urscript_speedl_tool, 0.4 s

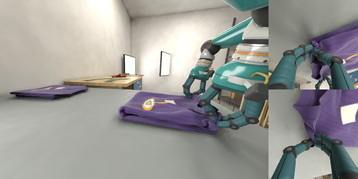R 291 126 441, -24 97 0, -97 -24 3, 0, tips 0 -5 141, 12 8 144, -12 9 145. L 218 124 215, 1 95 30, -80 -18 58, 0, tips 0 6 142, 12 -9 145, -12 -9 145. Base. Head -26 12. Camera 164, 0 21 98, 100 0 0

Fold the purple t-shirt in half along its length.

speedl(in_tool([0.000, -0.008, 0.005, 0.00, 0.00, 0.00]), a=5) # right
rq_move(255) # right
set_thumb([0.000, -0.036, 0.025]) # right
set_index([0.000, 0.029, 0.017]) # right
set_middle([0.000, 0.029, 0.016]) # right
speedl(in_tool([0.004, -0.007, 0.005, 0.00, 0.00, 0.00]), a=5) # left
rq_move(254) # left
set_thumb([0.000, 0.034, 0.022]) # left
set_index([0.000, -0.030, 0.016]) # left
set_middle([0.000, -0.030, 0.016]) # left
set_base([0.000, 0.000, 0.000])
set_head([0.00, 0.00])
